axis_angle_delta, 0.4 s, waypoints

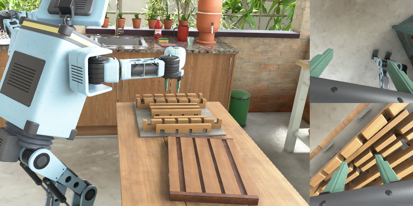R 624 -245 111, 0 -1 -100, 35 -94 1, 56. L 409 437 241, 0 0 -100, 0 -100 0, 110. Base. Camera -777 -1238 706, 73 58 -37, 64 -77 5

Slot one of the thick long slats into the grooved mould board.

right position: 1.4 2.5 0.0; rotation: 0.00 0.01 1.00 28.5
left position: 0.0 0.0 0.0
